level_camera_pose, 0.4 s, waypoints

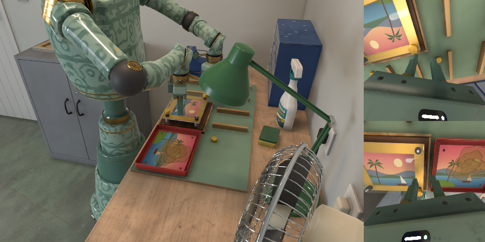R -14 549 906, -2 100 1, -1 1 -100, 33. L 128 550 1085, 0 100 -1, 68 1 73, 33. Base. Camera 1534, -1 56 83, 100 1 0
R497637476498600501499501400033 L532637521500600499568501573033 B500500500

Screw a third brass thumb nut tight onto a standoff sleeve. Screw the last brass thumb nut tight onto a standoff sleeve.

R516637464499600501562502422033 L544638526500600499499501600033
